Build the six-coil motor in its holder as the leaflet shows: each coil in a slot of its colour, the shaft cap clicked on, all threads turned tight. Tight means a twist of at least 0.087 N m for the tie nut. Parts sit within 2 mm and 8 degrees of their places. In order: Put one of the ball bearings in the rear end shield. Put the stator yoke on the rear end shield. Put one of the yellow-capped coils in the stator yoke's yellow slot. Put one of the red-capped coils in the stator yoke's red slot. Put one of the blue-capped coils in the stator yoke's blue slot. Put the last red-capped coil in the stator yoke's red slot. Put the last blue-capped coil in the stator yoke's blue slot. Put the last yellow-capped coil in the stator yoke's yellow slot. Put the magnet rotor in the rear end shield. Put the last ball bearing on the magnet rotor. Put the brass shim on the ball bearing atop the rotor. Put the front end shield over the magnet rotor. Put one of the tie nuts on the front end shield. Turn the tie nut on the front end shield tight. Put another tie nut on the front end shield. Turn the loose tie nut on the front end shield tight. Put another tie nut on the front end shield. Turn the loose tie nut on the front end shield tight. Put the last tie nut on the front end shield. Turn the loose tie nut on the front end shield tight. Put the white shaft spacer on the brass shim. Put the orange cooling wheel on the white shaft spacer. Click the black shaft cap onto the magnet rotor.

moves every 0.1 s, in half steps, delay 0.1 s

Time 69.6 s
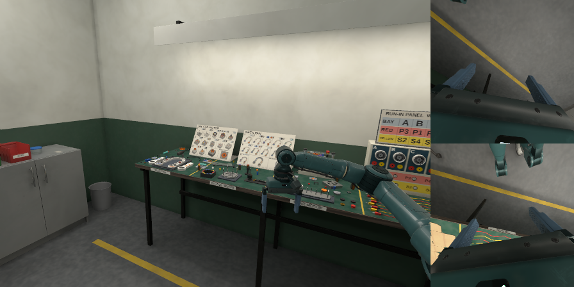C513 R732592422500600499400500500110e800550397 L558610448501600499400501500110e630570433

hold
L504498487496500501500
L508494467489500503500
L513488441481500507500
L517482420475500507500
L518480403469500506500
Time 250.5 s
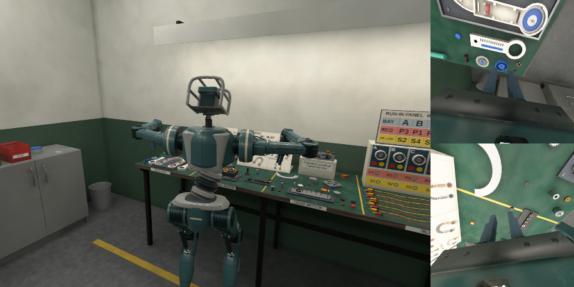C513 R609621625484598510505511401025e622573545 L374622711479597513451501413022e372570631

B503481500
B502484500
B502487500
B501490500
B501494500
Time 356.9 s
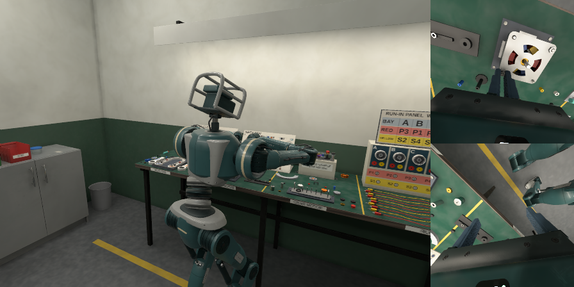C513 R555621572502600500416502446100e611576526 L537633638500600500409500542009e463572646

L500500500503610503500
L500500500504602501500
L500500500502566501500
hold
hold
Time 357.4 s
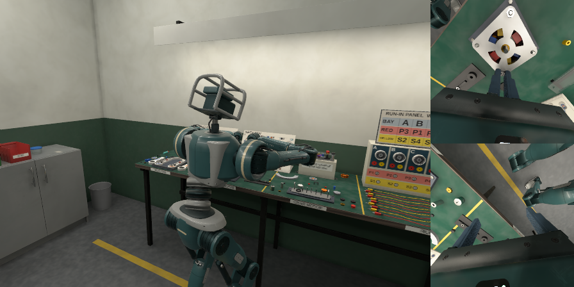C513 R555621572502600500416502446100e612576526 L537633638500600499484501599009e463572646

hold
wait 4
L500502500500502500510
L500502500500502500508
hold
L500500500
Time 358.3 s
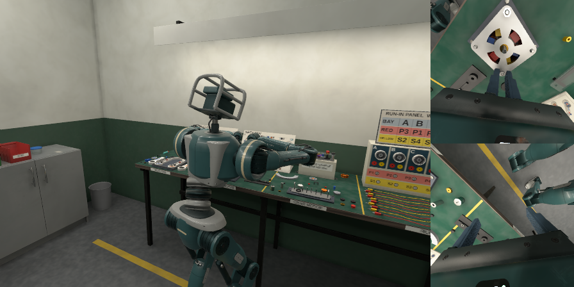C513 R555621572502600500416502446100e612576526 L537633638500600499486501599017e463572646

L500500500500474500500
L500500500500432500500
L500500500498402499500
L500500500498392499500e500494500
L500500500498388499500
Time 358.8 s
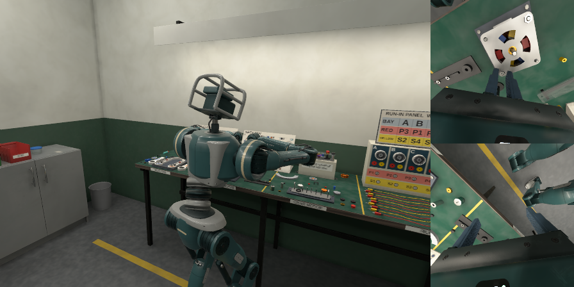C513 R555621572502600500416502446100e612576526 L537633638500600500448500585017e463572646

L500500500499390498500
L500500500497390497500
L500500500497390497500
L500500500496390499500
L500500500498390499500e499496502
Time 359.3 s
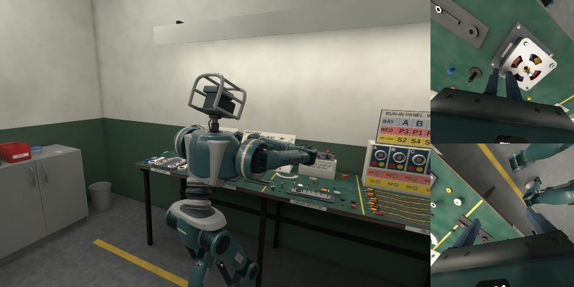C513 R555621572502600500416502446100e612576526 L537633638500600500400500501017e463572646

L500500500498388499500
L501500498498390499500
L499500498496390499500
L500498500499388498500e499496502
L499500502499390498500
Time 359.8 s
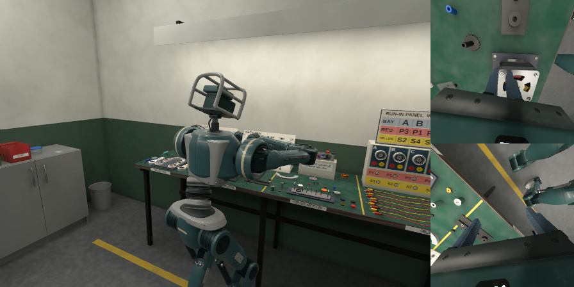C513 R555621572502600500416502446100e612576526 L537633637499600499437499422017e463572646

L500500500498390499500
L500500500496390499500
L500500500498390499500e502498501
L500500500498388499500
L500500500499390498500
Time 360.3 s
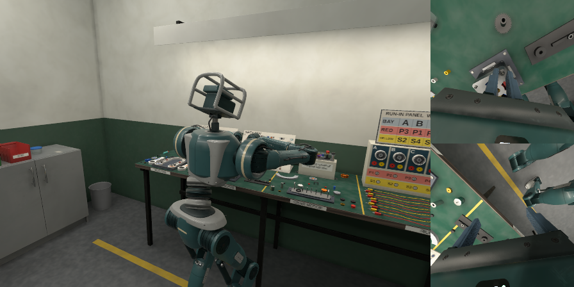C513 R555621572502600500416502446100e612576526 L537633638500600499542500409017e463572646

L500500500499390498500
L500500500496390499500e502496501
L500500500496388499500
L500500500498390499500
L500500500498390499500
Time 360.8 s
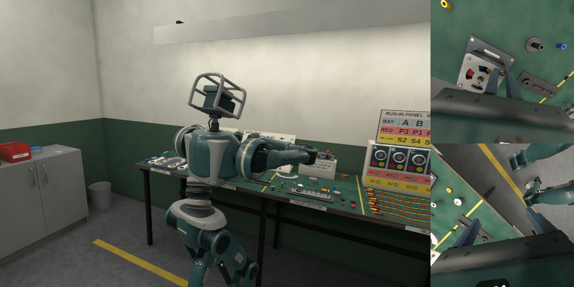C513 R555621572502600500416502446100e612576526 L537633638500600499599500487017e463572646

L500500500498390499500
L500500500498412499500
L500500500498456499500e499496502
L500500500500488500500
hold
